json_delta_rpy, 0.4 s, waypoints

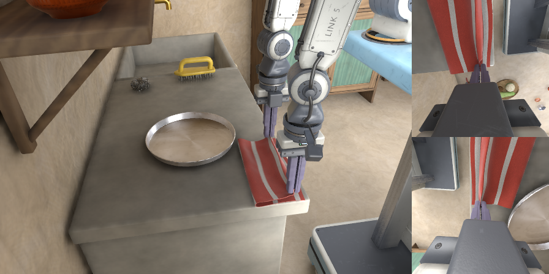R 600 -127 34, 0 0 -100, 100 -3 0, 2. L 609 87 34, 0 0 -100, -100 3 0, 2. Camera 828 560 511, -7 -82 -56, -99 12 -6

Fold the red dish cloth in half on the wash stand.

{"right": {"position": {"x": -10.9, "y": 0.4, "z": -11.2}, "rotation": {"roll": -0.1, "pitch": -0.2, "yaw": 0.3}, "grip": 0.04}, "left": {"position": {"x": -10.7, "y": 0.9, "z": -10.7}, "rotation": {"roll": 0.1, "pitch": 0.3, "yaw": 0.4}, "grip": 0.04}}
